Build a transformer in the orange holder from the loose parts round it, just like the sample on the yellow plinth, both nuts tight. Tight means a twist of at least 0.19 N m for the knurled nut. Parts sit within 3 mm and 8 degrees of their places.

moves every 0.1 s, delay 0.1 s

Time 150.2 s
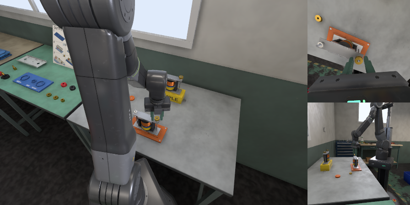C546 R504643362500600501600500505032e479508314 E473547

hold
hold
hold
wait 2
R499499499500478500500
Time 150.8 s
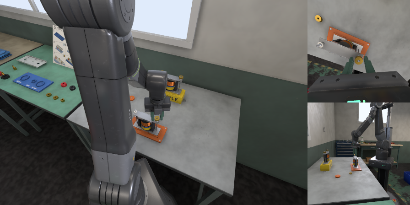C546 R504643362500600500600500505032e479509314 E473547

R499499499500457500500
R500500500500450500500
R500500500500449500500
R499500499500449500500
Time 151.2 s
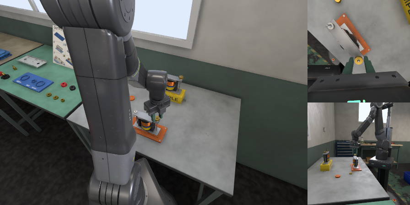C546 R504643362500600500579500562032e479508314 E473547

R499500499500449500500
R500499500500450500500
R500499500500450500500
R499500499500449500500
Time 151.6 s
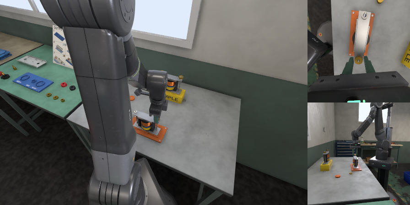C546 R504643362500600501503499600032e479508314 E473547

R499500499500449499500
R500500499500449499500
R500499499499449500500
R500499499499450500500
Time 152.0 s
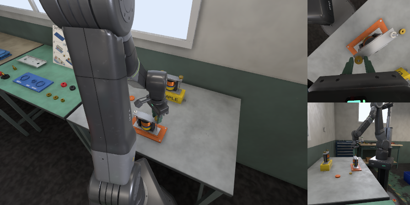C546 R504643361500600500431500573032e479508314 E473547

R499500500500450500500
R499500500500449500500
R500500500500449500500
R500499499500449500500
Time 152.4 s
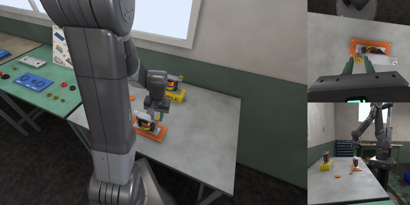C546 R504643362500600500401500513032e479509314 E473547

R499499499500449500500
R499500499500450499500
R500500500500450499500
R500500500499449500500
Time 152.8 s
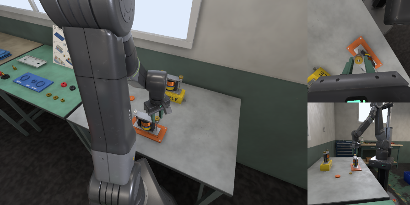C546 R504643361501600500420501440032e479508314 E473547

R500499499499449500500
R499499499500449500500
R499500500500449500500
R500500500500450500500
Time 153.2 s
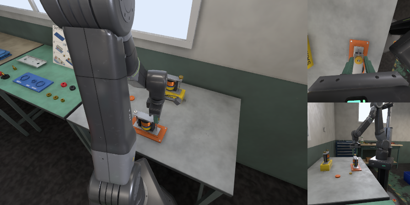C546 R504643362500600500496500400032e479509314 E473547

R500499500500450500500
R499499499500449500500
R499500499500449500500
R500500499500449500500
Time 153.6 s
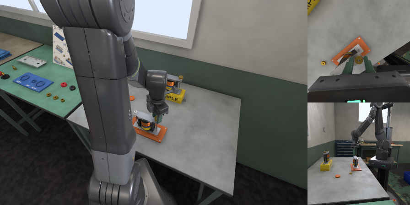C546 R504643361501600500567500426032e479509314 E473547

R500500500500453500468
R500500499500474500500
R499500499500499500500
R499500499500525500500
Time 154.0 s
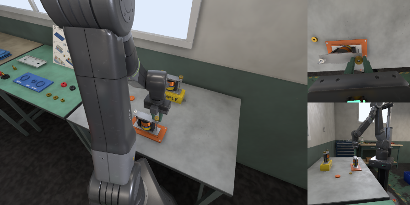C546 R504643361501600500591499458024e479509314 E473547

R499500499500545500500
R499500499501553500500
R499500499501554500500
R499500499500554500500
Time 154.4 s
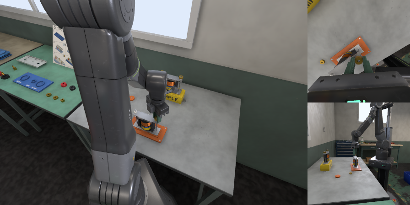C546 R504643361501600500547500412023e479509314 E473547

R499500499500554500500
R499500499500554500500
R499500499500554500500
R499500500501554500500
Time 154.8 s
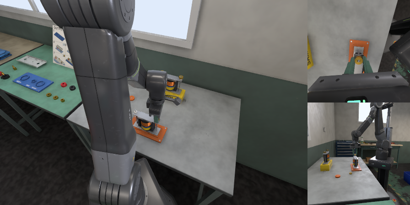C546 R504643361501600500467500406023e479509314 E473547

R499500500501554500500
R499500500501554500500
R499500500501554500500
R499500500501554500500
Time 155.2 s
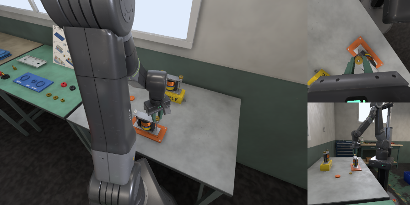C546 R504643361500600500404500471023e479509314 E473547

R499499500501554500500
R500499500501554500500
R500499500500554500500
R500499500500554500500
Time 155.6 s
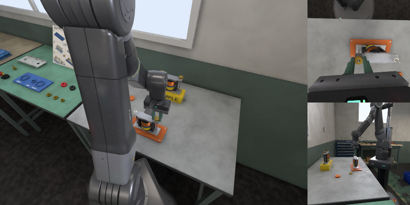C546 R504643361500600500414500551023e480509314 E473547

R500499500501554500500
R500499500501554500500
R500499500500554500500
R500499500500554500500
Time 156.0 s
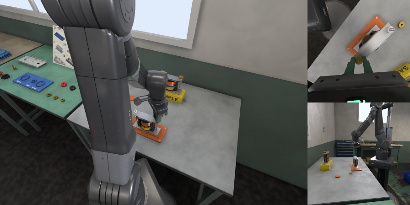C546 R504643361500600500470500595023e480509314 E473547

R500499499501554500500
R500499499501554499500
R500499499500554500500
R500499499500554500500
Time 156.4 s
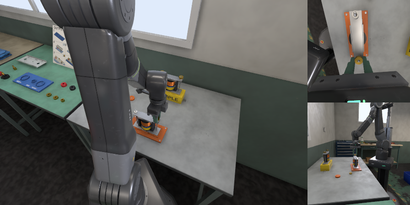C546 R504643361501600500550500587023e479509314 E473547

R500499499500554500500
R500499499500554500500
R500499499500550499510
R500499499500531499509
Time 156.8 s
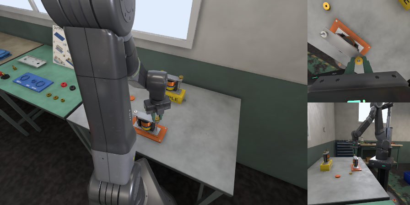C546 R504643361501600500599499514023e479509314 E473547

hold
hold
R500499499500500500500
hold
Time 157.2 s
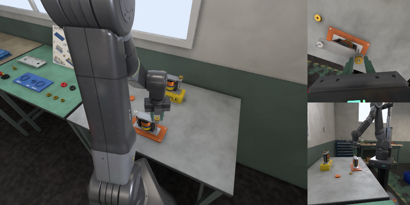C546 R504643361501600500600499505032e479509314 E473547

R499500500
hold
hold
hold
R500499499500477500500
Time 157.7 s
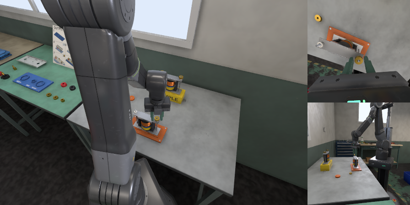C546 R504643361501600500600499505032e479509314 E473547

R500499499500455500500
R499500499500448500500
R499500500500447501500
R499500500500447501500
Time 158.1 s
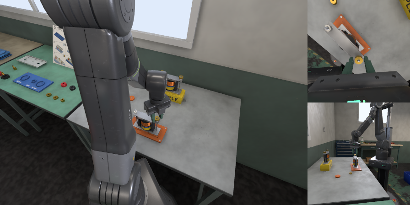C546 R504643361501600500583499555032e479509314 E473547

R500499499500447500500
R500499499500447500500
R499500499500447500500
R499500500499447500500
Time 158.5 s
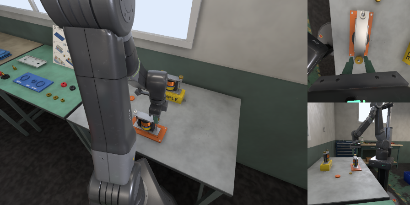C546 R504643361500600500516500599032e480509314 E473547

R499500500499451500468
R500500500500472501500
R500500499500498500500
R500500499500524500500
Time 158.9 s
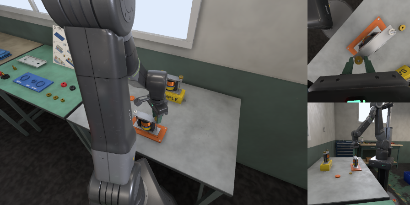C546 R504643361500600499453500588032e480509314 E473547

R499500500500543500500
R499500500500551499500
R499500500501552499500
R499500500501551500500
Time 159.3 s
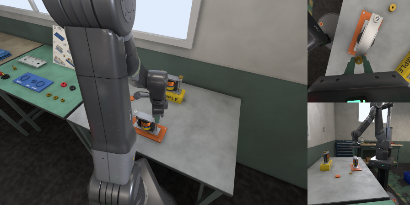C546 R504643361500600500516500599024e479509315 E473547

R499500500501551500500
R499500500501552499500
R499500500501552499500
R499499500501552500500
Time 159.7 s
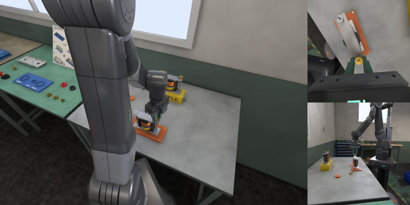C546 R504643361500600500576500566024e479509315 E473547

R499499500501548500510
R499499500501529499508
R499499500500510499500
hold
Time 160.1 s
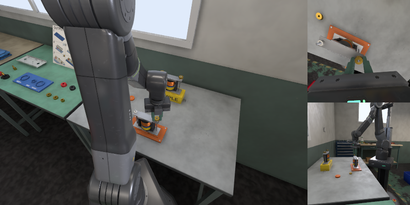C546 R504643362501600500600499507032e479509314 E473547

R500500499
hold
hold
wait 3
R500494500501499500500
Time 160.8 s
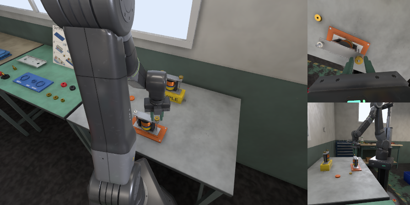C546 R504643361501600500600499505032e479509314 E473547

R499486500
R497474501502497500500
R495464504503493500503
R490462509504489500500
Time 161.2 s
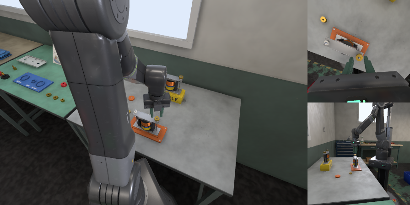C546 R503632363501600503599499511032e477506303 E473547

R484468514506486500506
R480482518507484501500
R478495521507483501500
R476507523507483501500
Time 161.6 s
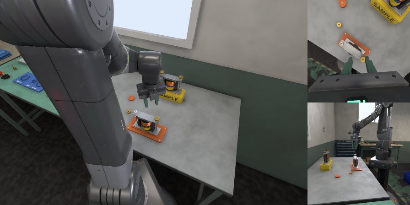C546 R495624370499599513594497534038e475505296 E473547

R474515523507484502506
R473521523507484503500
R472526523507483503500
R472529523507483504500
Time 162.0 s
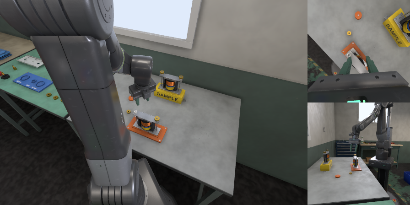C546 R483632381491597522582495557044e474507307 E473547

R473530522507483504503
R474530521507483504500
R474529521506484505500
R475529520506484505500
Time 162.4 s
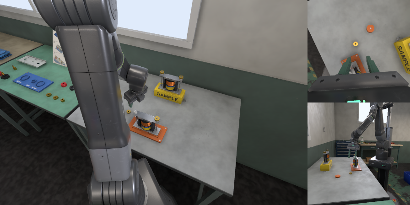C546 R473644389481594527568493573047e472511320 E473547

R477529518506483505500
R481528514505484506500
R485524510504487505500
R491517505502491504500
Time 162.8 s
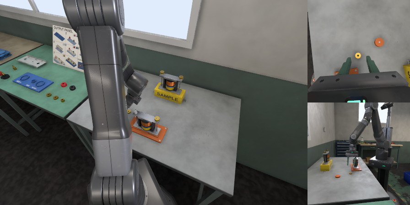C546 R464657397467590527549492587047e472519338 E473547

R496510501501494503500
hold
R500500499
R500499499501500500500
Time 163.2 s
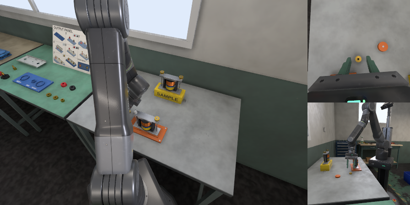C546 R462661398462589526542492590047e473523344 E473547

hold
hold
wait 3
R500501499499500498500
R500503499497500496500
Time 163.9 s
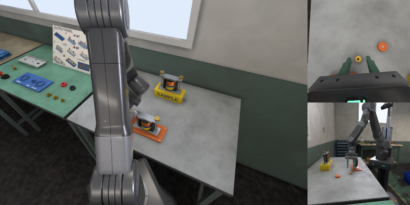C546 R462661398463589526542491590047e473523344 E473547

R499505499494500493500
R499506499493500490500
R499508499492500487500
R500509499490500486500
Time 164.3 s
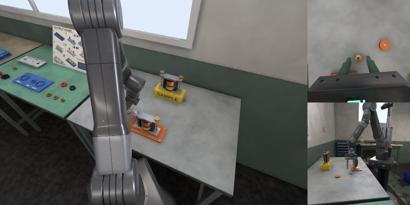C546 R462663398472594519541494591047e468524345 E473547

R500509499490500485500
R500509499491500486500
R500512499493500489500
R501514499495500492500
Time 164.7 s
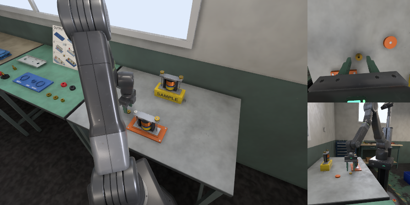C546 R462667398492600504540499592047e460528349 E473547

R501513499
R500510498
R500505499500500499500
hold
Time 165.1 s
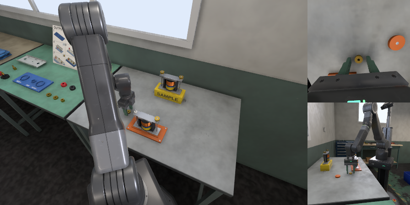C546 R462673398500600500540500591047e456533354 E473547

hold
R500499499500500500460
R500500499500500500460
R500500499500500500460
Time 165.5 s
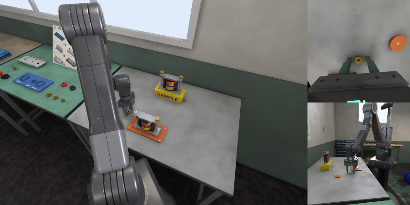C546 R462673398500600499540500592045e456533355 E473547

R500499499500500500466
hold
R500499499
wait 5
R500493499
